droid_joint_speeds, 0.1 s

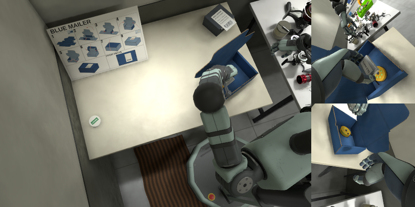R joints 158 41 -36 122 -22 -13 -85, 381 -363 143, -1 0 -100, 77 64 -1, 33, tips 12 17 104, 18 62 105, 3 62 105, -11 63 102. L joints 130 -2 32 108 -10 -9 -62, 408 -74 158, 0 1 -100, -9 100 1, 55, tips 13 -6 105, 18 -73 105, 3 -73 105, -11 -72 102. Torso joints 757. Base. Camera 195 436 1291, 24 -14 -96, -53 -85 -1

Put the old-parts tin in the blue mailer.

[0.00, 0.00, 0.00, 0.00, 0.00, 0.00, 0.00, 0.59, 0.000, 0.000, 0.000, 0.000, 0.000, 0.000, 0.000, 0.000, 0.000, 0.000, 0.000, 0.000, -0.24, -0.54, 0.27, -0.47, 0.16, 0.08, 0.32, 0.51, -0.011, -0.005, -0.007, 0.000, 0.000, 0.000, 0.009, -0.006, -0.001, 0.000, 0.000, 0.000, 0.000, 0.000, 0.000, 0.00]
